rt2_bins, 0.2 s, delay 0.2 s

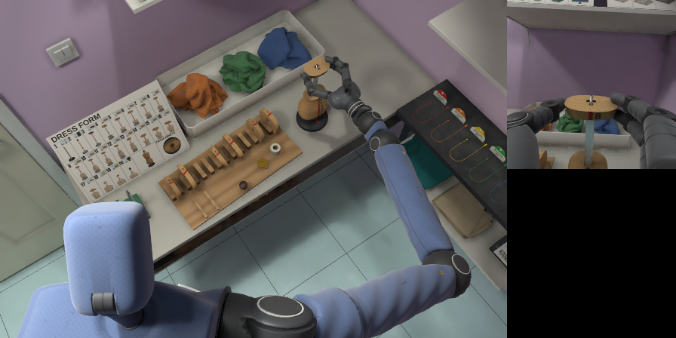R 1005 -248 314, 74 68 -2, 68 -74 -1, 76, tips 0 -55 177, 15 41 178, -15 47 178. Base. Camera -58 -271 1668, 44 12 -89, 16 -99 -5

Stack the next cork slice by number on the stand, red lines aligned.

0 128 128 116 128 128 128 152 128 128 128 128 128 128 128 128 128 128 128 128
